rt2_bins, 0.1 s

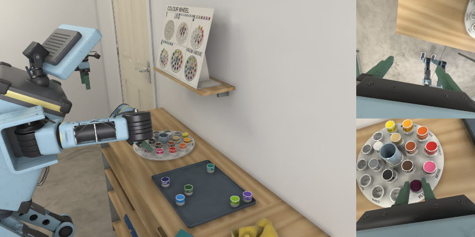R 519 -61 37, 60 -1 -80, -1 -100 0, 31. L 348 346 264, 0 0 -100, 0 -100 0, 110. Base. Camera 100 -1290 717, 39 83 -39, 90 -44 -4

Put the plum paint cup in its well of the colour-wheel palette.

0 128 128 128 128 127 128 158 128 128 128 128 128 128 0 128 128 128
